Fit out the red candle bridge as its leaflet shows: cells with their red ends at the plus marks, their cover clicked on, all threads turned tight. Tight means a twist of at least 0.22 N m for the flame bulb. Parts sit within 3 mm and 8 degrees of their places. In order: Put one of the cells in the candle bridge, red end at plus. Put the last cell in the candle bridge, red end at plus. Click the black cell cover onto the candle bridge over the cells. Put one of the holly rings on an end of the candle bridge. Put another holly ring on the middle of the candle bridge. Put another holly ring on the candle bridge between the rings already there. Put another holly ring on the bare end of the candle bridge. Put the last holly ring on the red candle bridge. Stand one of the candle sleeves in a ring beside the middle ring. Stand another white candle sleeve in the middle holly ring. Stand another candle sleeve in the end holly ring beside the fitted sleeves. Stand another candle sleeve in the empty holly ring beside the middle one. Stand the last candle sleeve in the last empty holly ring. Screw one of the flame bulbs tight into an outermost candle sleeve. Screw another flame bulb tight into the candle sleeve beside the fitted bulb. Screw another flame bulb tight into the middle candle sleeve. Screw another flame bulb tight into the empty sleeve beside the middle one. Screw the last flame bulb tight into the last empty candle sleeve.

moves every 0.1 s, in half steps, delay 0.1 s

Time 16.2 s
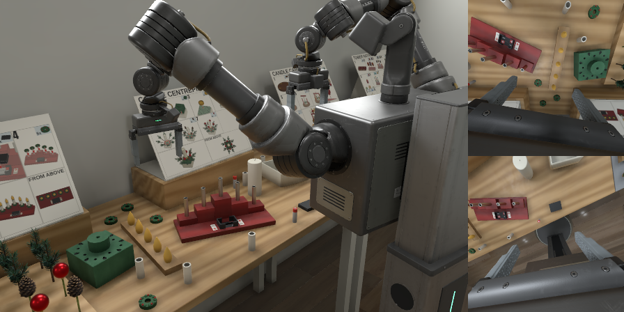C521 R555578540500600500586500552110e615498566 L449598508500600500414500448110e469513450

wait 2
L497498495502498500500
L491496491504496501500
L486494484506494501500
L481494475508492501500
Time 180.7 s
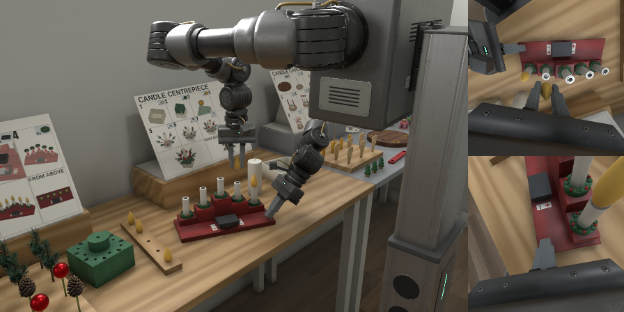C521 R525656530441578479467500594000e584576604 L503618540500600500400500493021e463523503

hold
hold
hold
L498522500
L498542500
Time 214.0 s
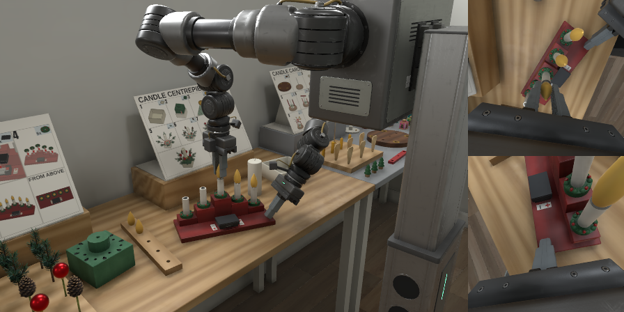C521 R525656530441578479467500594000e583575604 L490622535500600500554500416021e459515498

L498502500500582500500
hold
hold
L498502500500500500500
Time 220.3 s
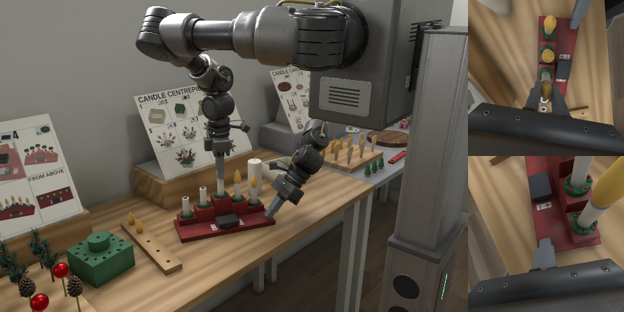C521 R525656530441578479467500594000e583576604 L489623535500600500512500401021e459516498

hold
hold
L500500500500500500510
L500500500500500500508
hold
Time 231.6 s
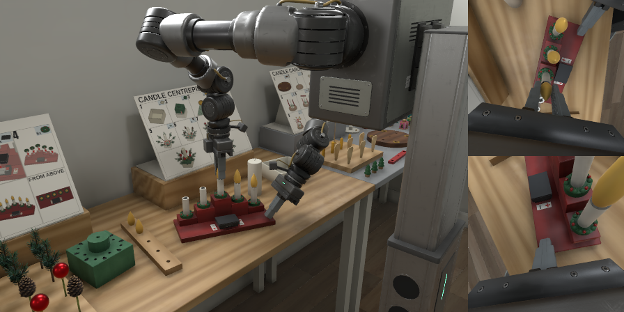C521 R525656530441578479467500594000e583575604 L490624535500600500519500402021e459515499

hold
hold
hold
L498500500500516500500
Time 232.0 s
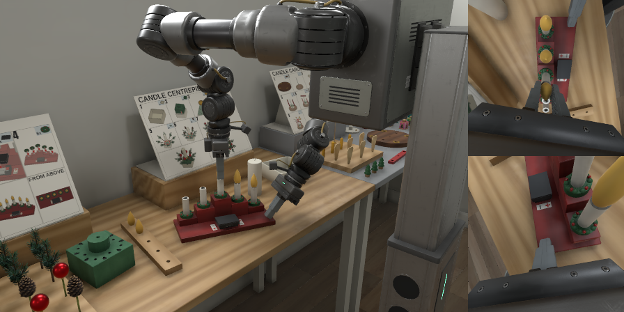C521 R525656530441578479467500594000e583576604 L490624535500600500510500401021e460515499

L498500500500530500500
L500500500500526500500
L500500500
hold
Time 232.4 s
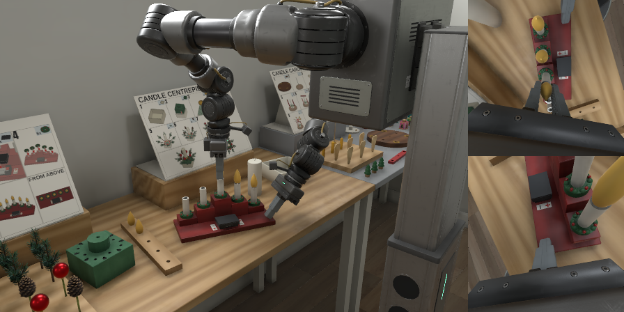C521 R525656530441578479467500594000e583576604 L489624535500600500496500400021e460514499

hold
L500500500500500500510
L500500500500500500509
hold
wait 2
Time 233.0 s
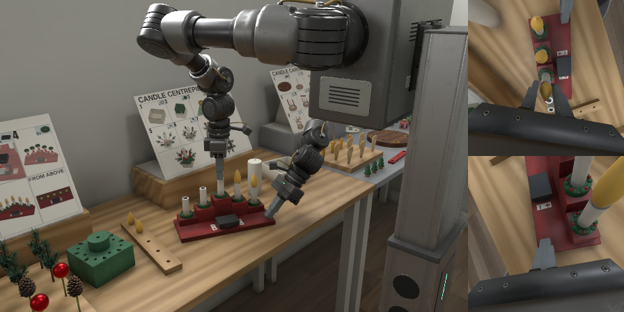C521 R525656530441578479467500594000e583576604 L490624535500600500496500400030e460514499

hold
L498488500
L498470500
L498450502
L498440502
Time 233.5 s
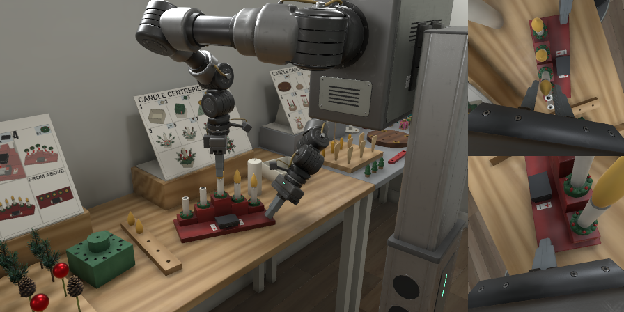C521 R525656530441578479467500594000e583576604 L489618535500600500496500400030e459510498

L496448499498496500500
L492470497500488500500
L477492491500466500514
L452506481500436500500
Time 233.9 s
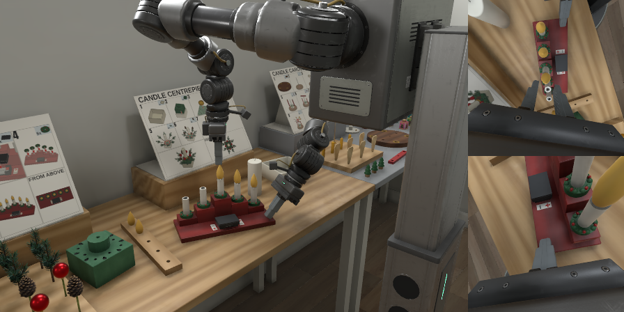C521 R525656530441578479467500594000e583576604 L488611535500600500502500400030e459505497

L431516472500408498500
L420524466500392498500
L416530466500384500500e474530442
L416532466500380500500
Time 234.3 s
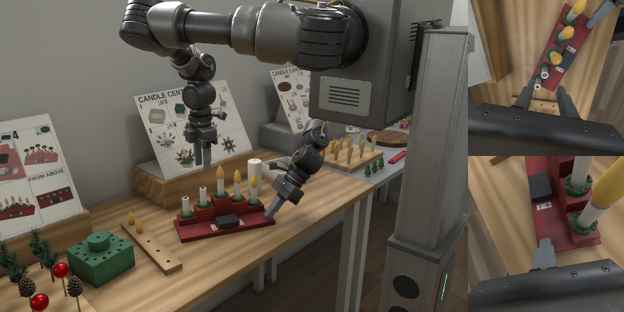C521 R525656530441578479467500594000e583575604 L473615529500600500570500428044e452510483

L416530468500382500500
L414532466500382500500
L414532466500382502500
L416532464500382502500
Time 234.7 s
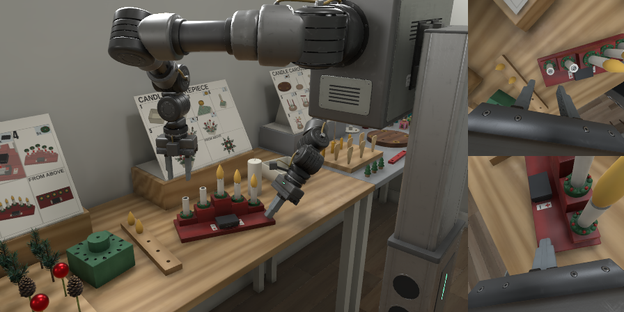C521 R525656530441578479467500594000e583575604 L458621523500600500600500492044e449515475

L418532466500382500500
L418538466500382500500e497534467
L418550468500386502500
L420564468500388502500
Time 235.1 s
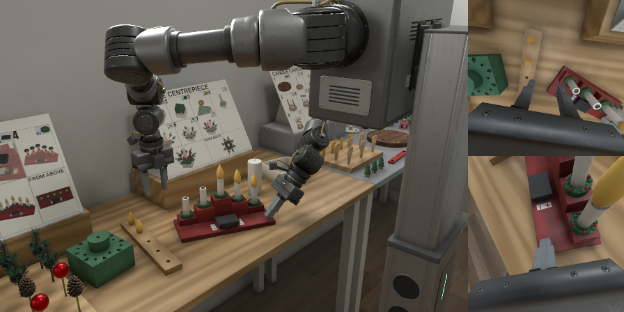C521 R525656530441578479467500594000e583575604 L441628516501600500573500568044e447523466

L435570475500408502500
L456572482500440500500
L479554493502470502500
L494528499
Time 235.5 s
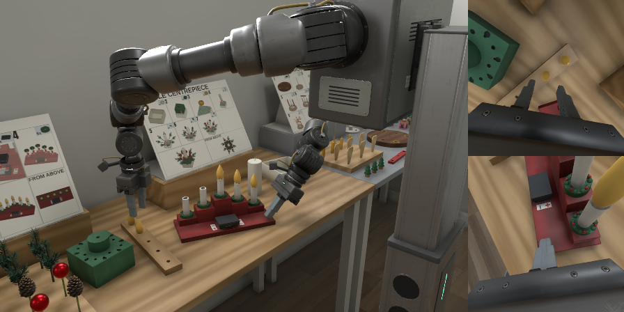C521 R525656530441578479467500594000e583575604 L429643511501600500525500597044e450537466

hold
hold
hold
L498518502
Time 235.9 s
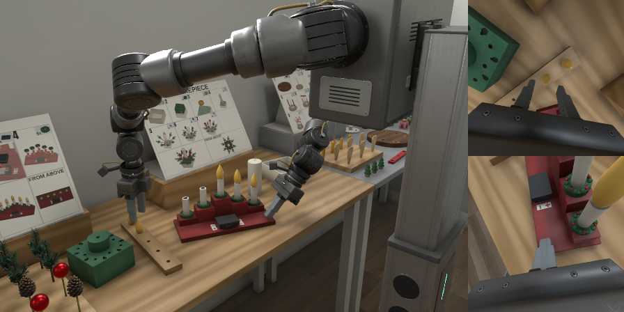C521 R525656530441578479467500594000e583575604 L429643511499600500524500597044e450537466

L498538502
L500554500
L500554502
L500544500
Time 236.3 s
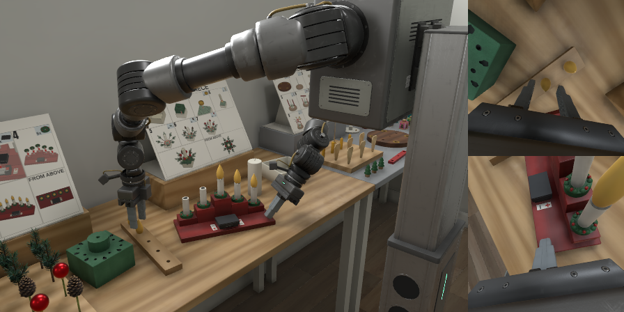C521 R525656530441578479467500594000e583575604 L429651511500600500524500597044e451542468

L500526500500500500500
L500512500
hold
hold
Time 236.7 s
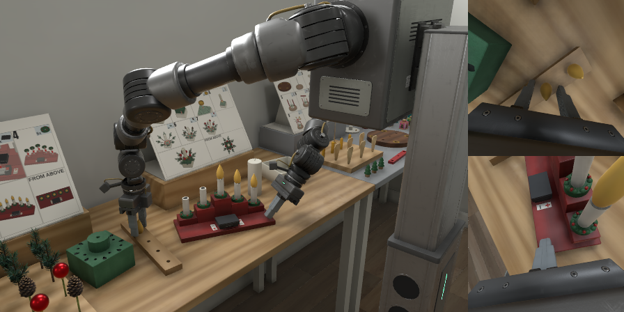C521 R525656530441578479467500594000e583575604 L429656511500600500524500597044e453546471

L500500500500500500460
L500500500500500500460
L500500500500500500460
L500500502500500500465
hold
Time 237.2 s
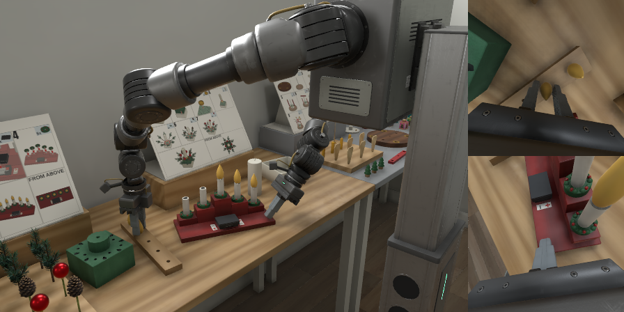C521 R525656530441578479467500594000e583575604 L429656511500600500524500597021e453546471

hold
L498500500
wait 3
L500482500
L502462500500498500500
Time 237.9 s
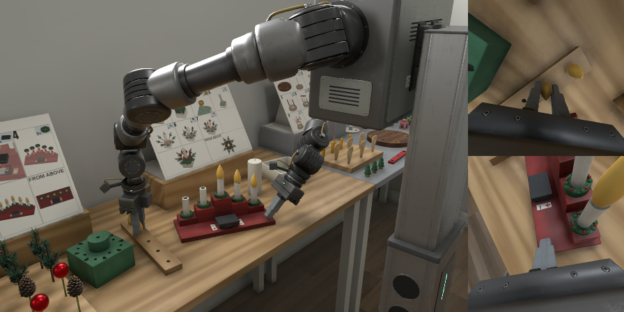C521 R525656530441578479467500594000e583575604 L429656511500600500524500597021e453546471

L511450506500484500500
L527450512500464498500
L550448521498436498500
L565444527498412498500e492480487
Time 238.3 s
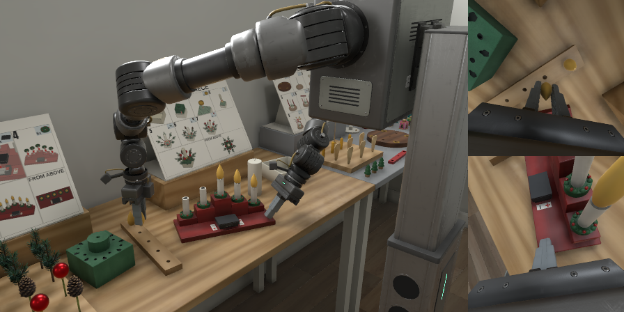C521 R525656530441578479467500594000e583575604 L433646513500600500507500600021e450540466

L576442533500400500500
L578444533500398500500
L578444533500398498500
L578446535498396498500e500480526
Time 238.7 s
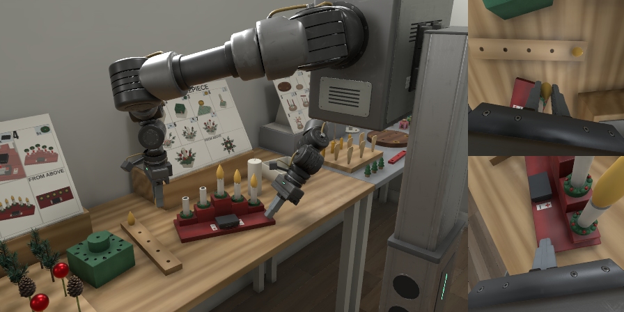C521 R525656530441578479467500594000e583576604 L446636518499600501450499587021e449538464

L578446535498396498500e498456540
L578446535498396498500e499440550
L578446533500396498500e503440553
L576448531500398498500e508440560
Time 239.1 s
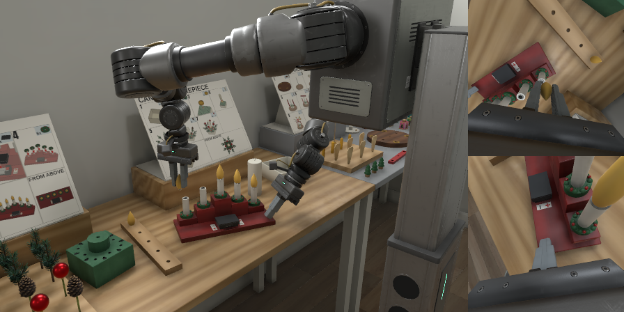C521 R525656530441578479467500594000e583576604 L462624525499600500405499533021e449532471

L563462527500416498500e509454550
L546480521498440498500e510466542
L525496512498464498500e508486527
L511504506500482500500e504494513
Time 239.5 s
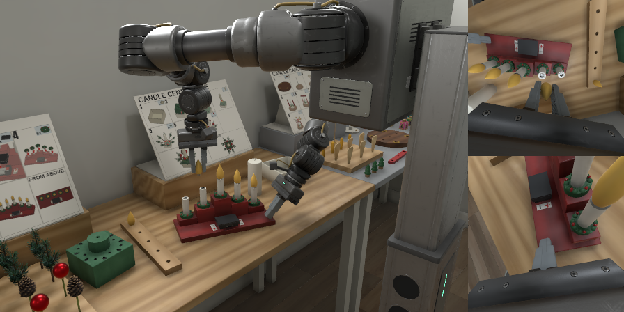C521 R525656530441578479467500594000e583576604 L475616530500600500403500475021e451522481

L504510501500494500500e502508502
L500512500e502510502
L498510500
hold
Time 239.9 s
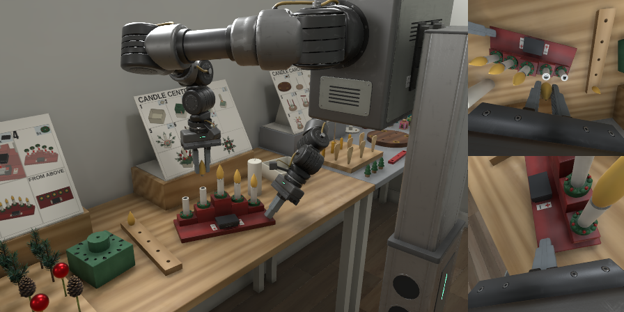C521 R525656530441578479467500594000e583575604 L476618531500600500405500467021e452522482

L500502500
hold
hold
L500522500
L500540500
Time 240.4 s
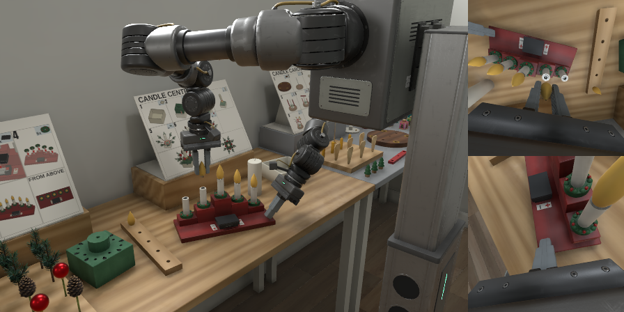C521 R525656530441578479467500594000e583575604 L476619531500600500405500468021e452523482

L500544500
L500534502
L500522502
L498514500
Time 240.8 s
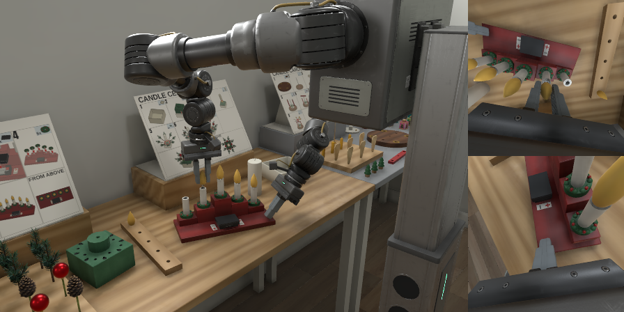C521 R525656530441578479467500594000e583575604 L476626531500600500405500468021e453528483

L498508500
L500506500500508500500
L500504500502550500500
L500502500500596500500e501480510
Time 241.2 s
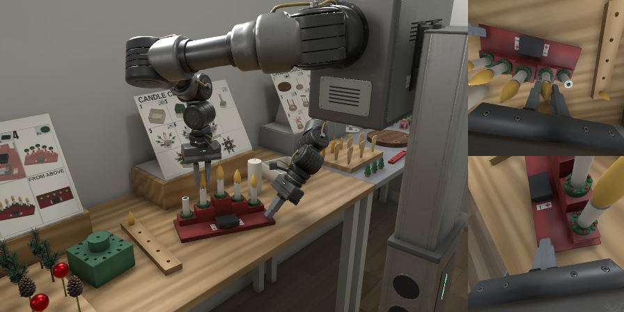C521 R525656530441578479467500594000e583575604 L476628531500600500404500472021e453530483

L500502500500622500500
L500502500500630500500e503470519
L500502500500630500500
L500502500500628500500
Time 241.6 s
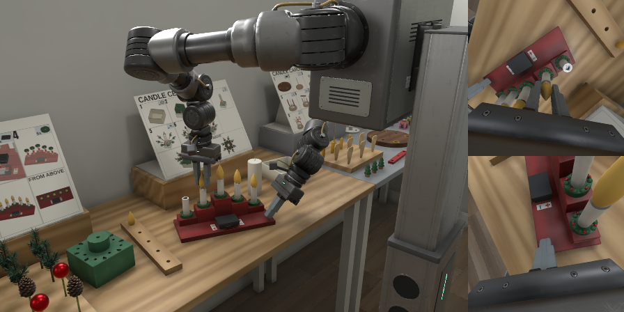C521 R525656530441578479467500594000e583576604 L476628531500600500421500561021e453524486

L500502500500630500500
L500502500500630500500
L500502500500630500500e503490508
L500502500500630500500e502504502
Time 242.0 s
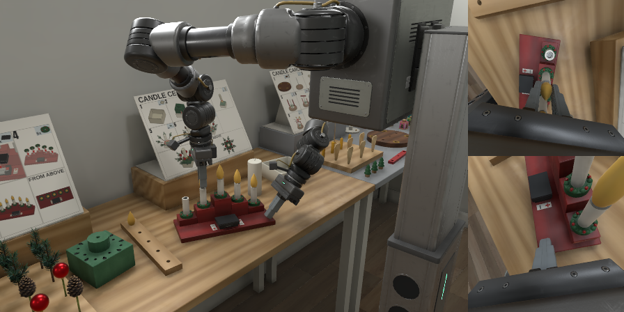C521 R525656530441578479467500594000e583576604 L476628531500600500499500600021e454521488

L500502500500630500500
L500502500500630500500e500500500
L500502500500632500500e500504500
L500502500500630500500
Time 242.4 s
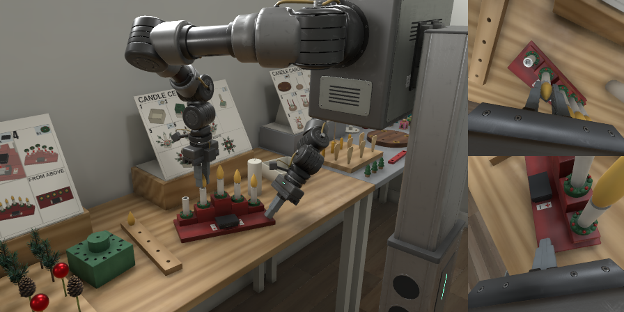C521 R525656530441578479467500594000e583576604 L476628531500600500578500563021e454521488

L500502500500630500500e499504496
L500502500500630500500
L500502500500630500500e499506496
L500502500500630500500
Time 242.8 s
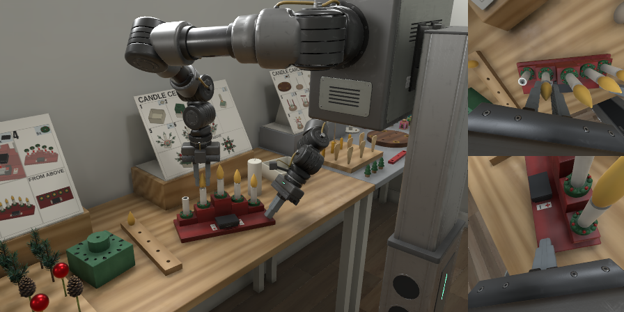C521 R525656530441578479467500594000e583576604 L476628531500600500598500478021e454521489

L500502500500630500500e499506496
L500502500500630500500
L500502500500630500500e499506496
L500502500500622500500
